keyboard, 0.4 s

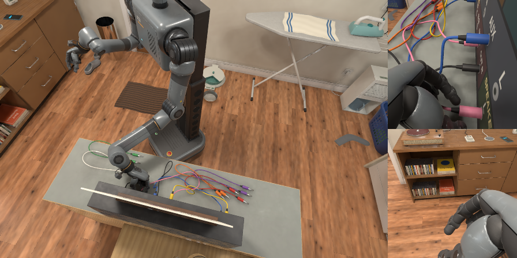R -622 824 880, -22 83 -51, -79 16 60, 11, tips 17 27 124, 25 65 125, 6 44 75, -13 40 67. L -215 1037 276, -10 82 -56, -95 -25 -18, 12, tips 17 -27 123, 25 -66 125, 6 -44 75, -13 -40 67. Base. Camera 1076, 4 85 52, 100 -5 0

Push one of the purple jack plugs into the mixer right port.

R> x1 L> d3 r11 w12 x1
